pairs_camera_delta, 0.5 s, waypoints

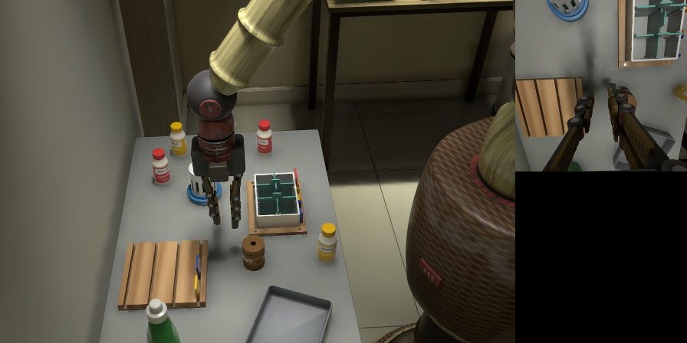R -62 83 1125, 4 74 67, 100 -6 0, 22. Base. Camera 914, -2 -75 -66

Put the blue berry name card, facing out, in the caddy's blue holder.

position x=-53 y=+58 z=-29 rotation rx=-0.5 ry=+0.2 rz=+0.5 | base forward=+0 left=+0 turn_left=+0.0
